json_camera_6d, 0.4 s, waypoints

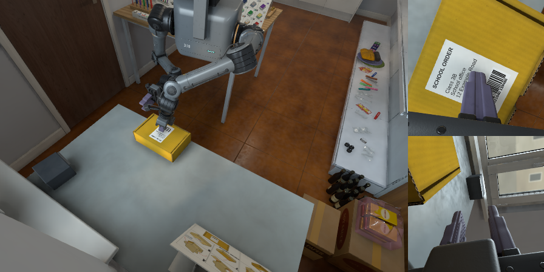R -321 -162 1131, -53 73 -43, -1 -51 -86, 34. L -214 -36 1074, -31 52 79, 30 -74 60, 0. Base. Camera 1705, 6 -61 -79
{"right": {"position": [-0.321, -0.162, 1.131], "rotation": [0.849, 0.450, -0.277, -0.010, -0.511, -0.860], "gripper": 0.034}, "left": {"position": [-0.214, -0.036, 1.074], "rotation": [-0.903, -0.423, -0.076, 0.296, -0.740, 0.604], "gripper": 0.000}, "base": [0.000, 0.000, 0.000]}

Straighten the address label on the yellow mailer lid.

{"right": {"position": [-0.318, -0.161, 1.131], "rotation": [0.847, 0.451, -0.280, -0.012, -0.511, -0.859], "gripper": 0.034}, "left": {"position": [-0.193, -0.055, 1.098], "rotation": [-0.904, -0.421, -0.075, 0.296, -0.742, 0.602], "gripper": 0.000}, "base": [0.000, 0.000, 0.000]}
